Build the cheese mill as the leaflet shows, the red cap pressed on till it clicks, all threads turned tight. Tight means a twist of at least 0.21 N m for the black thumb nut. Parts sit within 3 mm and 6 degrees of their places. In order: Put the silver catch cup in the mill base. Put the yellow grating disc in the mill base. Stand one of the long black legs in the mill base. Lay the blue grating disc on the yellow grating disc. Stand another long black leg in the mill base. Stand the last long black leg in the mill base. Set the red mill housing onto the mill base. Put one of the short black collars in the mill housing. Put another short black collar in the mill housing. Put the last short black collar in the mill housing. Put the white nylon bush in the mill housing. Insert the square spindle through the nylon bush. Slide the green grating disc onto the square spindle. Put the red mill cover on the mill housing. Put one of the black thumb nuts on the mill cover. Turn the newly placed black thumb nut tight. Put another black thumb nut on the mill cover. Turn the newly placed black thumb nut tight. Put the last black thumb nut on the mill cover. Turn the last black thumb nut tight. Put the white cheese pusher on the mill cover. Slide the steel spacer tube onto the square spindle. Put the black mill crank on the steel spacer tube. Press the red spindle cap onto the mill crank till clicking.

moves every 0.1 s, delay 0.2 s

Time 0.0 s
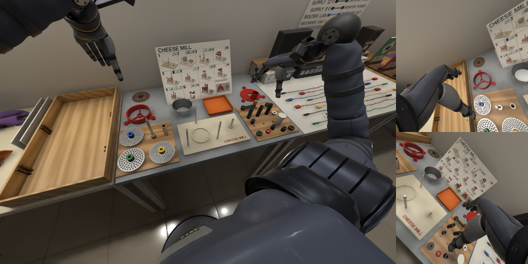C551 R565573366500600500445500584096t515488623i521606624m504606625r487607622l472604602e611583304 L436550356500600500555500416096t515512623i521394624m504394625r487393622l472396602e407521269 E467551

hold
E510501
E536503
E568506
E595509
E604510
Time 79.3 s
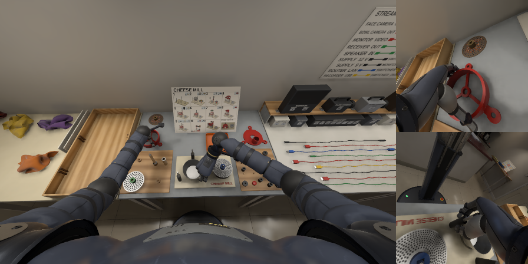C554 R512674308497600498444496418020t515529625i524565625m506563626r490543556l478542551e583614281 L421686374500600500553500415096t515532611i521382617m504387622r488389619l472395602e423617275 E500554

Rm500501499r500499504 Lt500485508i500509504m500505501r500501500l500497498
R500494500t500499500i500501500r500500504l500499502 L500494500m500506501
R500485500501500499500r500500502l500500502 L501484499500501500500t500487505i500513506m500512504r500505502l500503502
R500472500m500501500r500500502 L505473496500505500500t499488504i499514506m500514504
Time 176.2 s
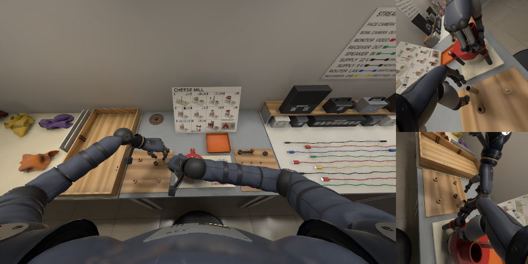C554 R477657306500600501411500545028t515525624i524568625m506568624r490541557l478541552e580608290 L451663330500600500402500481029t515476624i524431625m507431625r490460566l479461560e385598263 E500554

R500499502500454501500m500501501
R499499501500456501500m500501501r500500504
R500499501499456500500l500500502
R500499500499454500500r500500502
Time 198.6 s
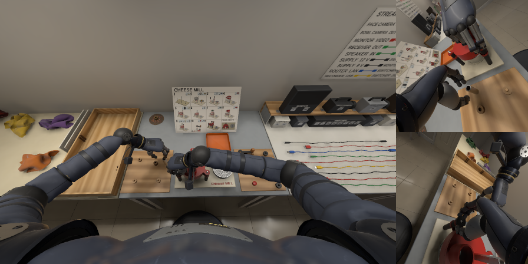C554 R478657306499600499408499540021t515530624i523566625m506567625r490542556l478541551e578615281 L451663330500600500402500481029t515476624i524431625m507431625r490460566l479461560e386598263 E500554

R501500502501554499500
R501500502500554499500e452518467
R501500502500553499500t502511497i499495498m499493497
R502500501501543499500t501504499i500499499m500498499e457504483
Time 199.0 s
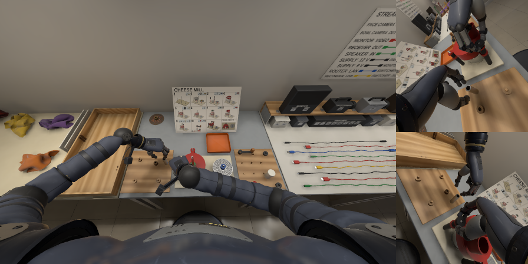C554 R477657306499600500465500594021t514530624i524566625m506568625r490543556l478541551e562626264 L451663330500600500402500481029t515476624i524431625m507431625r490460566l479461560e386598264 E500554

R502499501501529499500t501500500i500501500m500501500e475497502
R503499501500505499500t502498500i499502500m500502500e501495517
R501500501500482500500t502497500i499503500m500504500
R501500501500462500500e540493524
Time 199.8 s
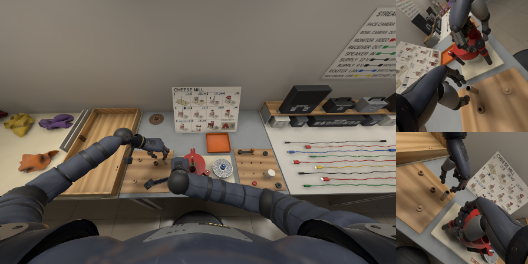C554 R478657307500600500461500592030t514525624i523570625m506571625r490543556l478541551e569621275 L451663330500600500402500481029t515476624i524431625m507431625r490460566l479461560e386598263 E500554

R500499499499443501500m500499500r500499504l500499503
R500499499499447501500t500498500l500499503
R500499500499451501500r500499506l501499506
R500499501500454501500l500500504
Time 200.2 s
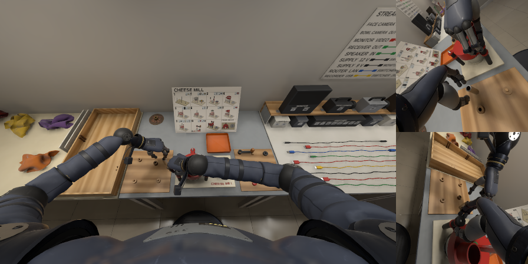C554 R478657306501600501406501533030t514525624i523570625m506571625r490541559l478540553e580605293 L451663330500600500402500481029t515476624i524431625m507431625r490460566l479461560e385598263 E500554

R501499502500456501500t498498501r500499505
R501499501499456501500t499498501r500500502l500500502
R500499501499453501500
R499500501499450501500
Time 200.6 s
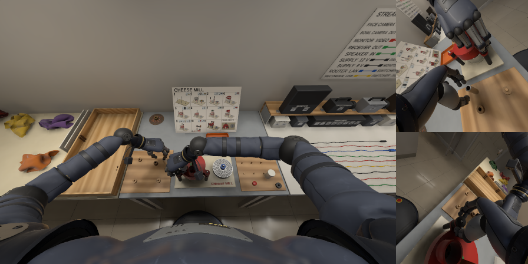C554 R478657307501600501406501467031t515524624i523570625m506570625r490540565l478540557e574592306 L451663330500600500402500481029t515476624i524431625m507431625r490460566l479461560e386598263 E500554

R499500500499447501500l501499501
R499500500500446501500
R498500500500454500500t498499500
R499500500500465500500e465498498
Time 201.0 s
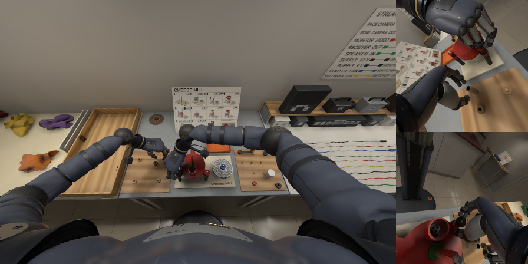C554 R478657307499600501463501407032t516523624i523570625m506570625r490541565l479539559e556589309 L451663330500600500402500481029t515476624i524431625m507431625r490460566l479461560e386598263 E500554

R500499500500479500500
Rt501500500r500500501
Rt501500500
hold
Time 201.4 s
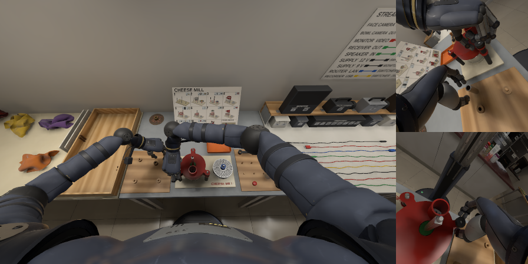C554 R478657307500600501497501400032t514523624i523570625m506570625r490541565l479539559e547588309 L451663330500600500402500481029t515476624i524431625m507431625r490460566l479461560e386598263 E500554

Rt500503500m500498500
Rt500505500i501491500m500490500
Rt500505500m500496500
R500500501t500505500i500496500m500501500
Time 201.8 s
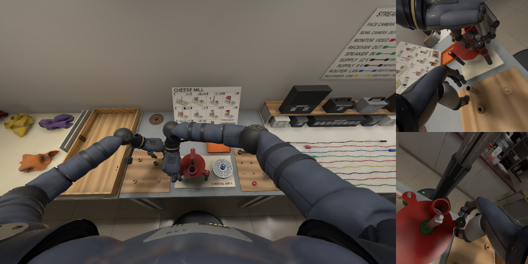C554 R478657307500600501496501400030t515524624i523570625m506569625r490540566l479539559e546588309 L451663330500600500402500481029t515476624i524431625m507431625r490460566l479461560e386598263 E500554

Rt500504499i499501500m500498499
Rt501513496i499496498m500492497r500500498l500501498
Rt502517494i499491497m499488496r500500497l500500497
Rt502516495
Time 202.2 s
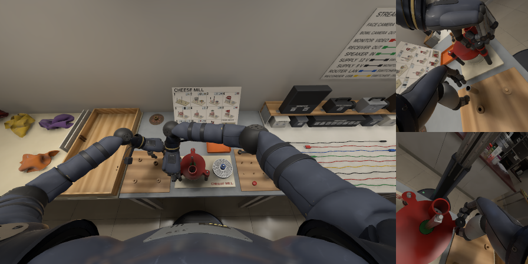C554 R478657307500600501496501400024t515528624i524566625m506568626r490540566l479539559e546588309 L451663330500600500402500481029t515476624i524431625m507431625r490460566l479461560e386598263 E500554

Rm499488496r500500497l501500497
Rt502516496i498491498m500489496r499500497
R500500500t502519494i498490497m500488495l501501498
R500500500500506500500t502521493i498489497m500487495r500500497l500500498
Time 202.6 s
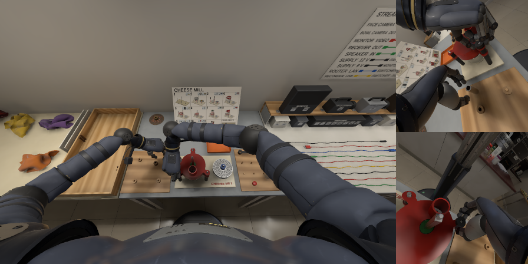C554 R478657307500600501496501400021t515529624i524564625m505566625r491540562l479539556e546588309 L451663330500600500402500481029t515476624i524431625m507431625r490460566l479461560e386598263 E500554

R500500500500515500500t503523492m500486495l500500498
R500500500500524501500r500501497l500500498
R500500500500532501500l500501498
R500500500499536501500i497489496
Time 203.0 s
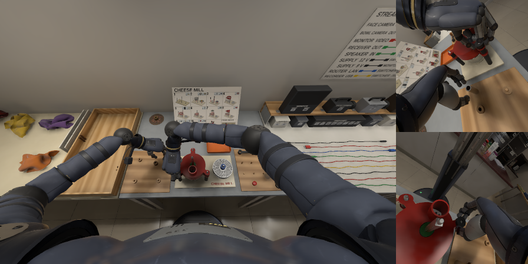C554 R478657307500600501482501402021t513529624i525564625m506566625r490540559l479540553e552590309 L451663330500600500402500481029t515476624i524431625m507431625r490460566l479461560e386598263 E500554

R500500500499537500500t509523492r500501499l500501499
R500500501500538500500
R500500501500538500500e533504493
R500500501500538501500t513523492r499501499l500501499
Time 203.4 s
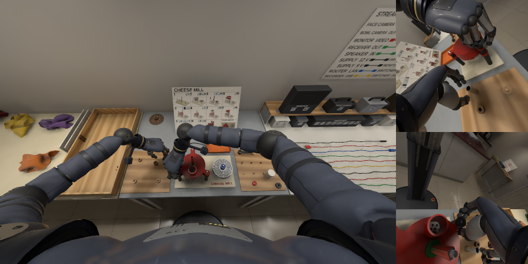C554 R478657307500600500434500425020t509530623i524563625m506566626r490542557l478541552e567594306 L451663330500600500402500481029t515476624i524431625m507431625r490460566l479461560e386598263 E500554

R500500501500537501500
R500500502500532500500
R499500504500524500500m499484493
R499500504500514500500
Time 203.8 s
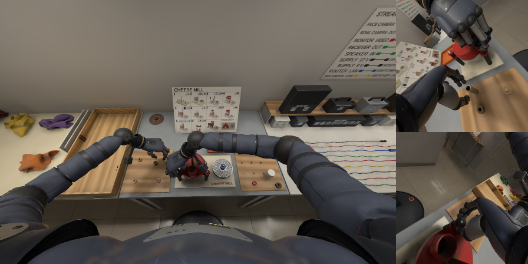C554 R478657306499600500405499469019t513530623i524561624m507567626r490542556l478542551e577596302 L451663330500600500402500481029t515476624i524431625m507431625r490460566l479461560e385598264 E500554

R499499505501506500500
hold
Rt511523492i498493498m498483493
R500500501500500500500
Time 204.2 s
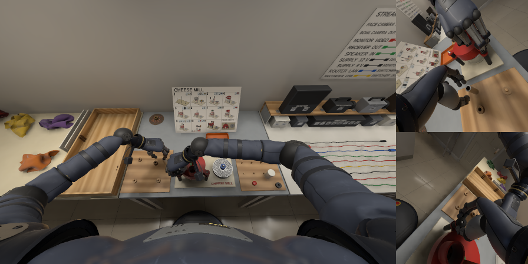C554 R478657306499600500401499485019t512530624i524561624m508567626r489542556l478542551e579598301 L451663330500600500402500481029t515476624i524431625m507431625r490460566l479461560e385598264 E500554

hold
hold
hold
R500500500500500500500t512523492
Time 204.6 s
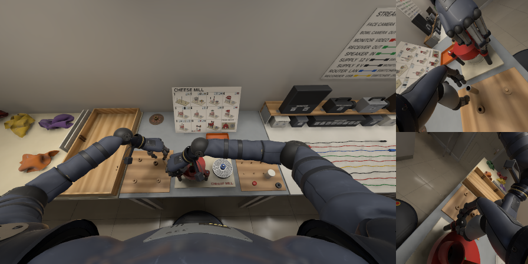C554 R478657305499600500401498485019t513530624i523561624m507567626r489542556l478542551e579598300 L451663330500600500402500481029t515476624i524431625m507431625r490460566l479461560e386598263 E500554

hold
hold
hold
hold
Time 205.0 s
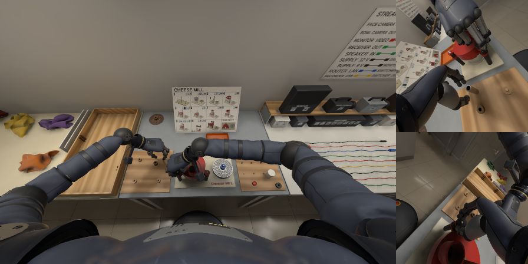C554 R478657305498600500401498484019t513530624i523561624m507567626r489542556l478542551e579598300 L451663330500600500402500481029t515476624i524431625m507431625r490460566l479461560e386598263 E500554

R500500500500500500500
Rt513523492m498482492
hold
hold
R500500501t508516495i499496498m499488495
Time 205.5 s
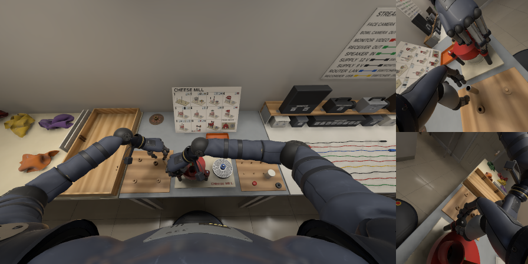C554 R478657305498600500401498483019t514529624i523561624m506567626r489542556l478542551e579598300 L451663330500600500402500481029t515476624i524431625m507431625r490460566l479461560e386598263 E500554

R500500503501503499500t501504499i500499500m500497499
R501499507501504499500t492493502i501503501m501502501
R501499507t491492501i500504500m501503500
Rt493493500i500505500m500504500
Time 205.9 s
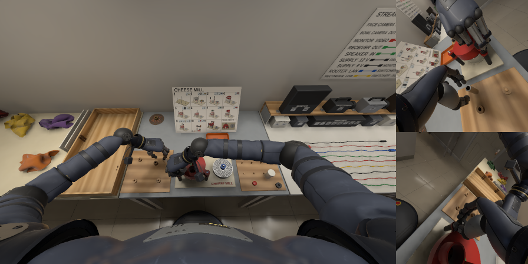C554 R478657306499600500401499485017t521532623i523561624m506567626r489542556l478542551e579598301 L451663330500600500402500481029t515476624i524431625m507431625r490460566l479461560e386598264 E500554

Rt495494499i500505500m500504499r500500501l500500501
Rt498496500i500506501r500500503l500498504
Rt500497501i500505501m500501500r500499503l500499503
Rt501499501i500504501m500499500r500498507l501498505
